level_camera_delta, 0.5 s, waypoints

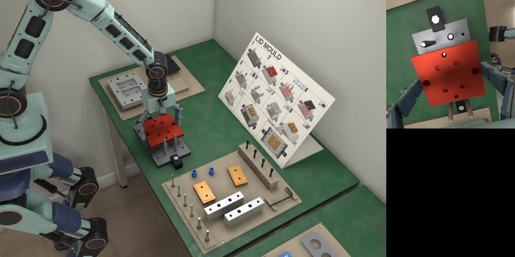R -103 997 924, 0 100 -1, -87 -1 -49, 124. Base. Camera 1059, 1 73 68, 100 -1 0

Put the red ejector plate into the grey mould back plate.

R500510500500500500486
